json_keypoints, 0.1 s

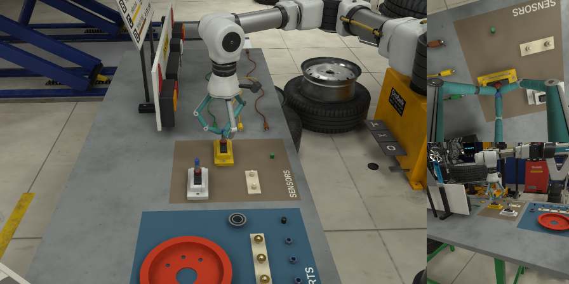R 461 -409 48, 0 0 -100, 71 71 0, 6, tips 0 -9 166, 9 4 166, -7 6 166. Base. Camera 526 481 652, -3 -83 -56, -100 5 -1
{"arm": {"points": [460.6, -409.4, 168.2, 451.6, -418.3, 48.2, 470.2, -399.6, 48.3], "thumb": [0.0, -9.3, 166.2], "index": [8.9, 3.5, 166.3], "middle": [-7.4, 6.5, 166.1]}, "base": [0.0, 0.0, 0.000]}

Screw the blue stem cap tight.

{"arm": {"points": [460.2, -409.4, 167.1, 453.3, -416.1, 47.1, 467.4, -401.9, 47.2], "thumb": [0.0, -5.1, 163.6], "index": [2.4, 2.1, 163.2], "middle": [-2.9, 1.0, 163.1]}, "base": [-0.1, -0.1, 0.000]}
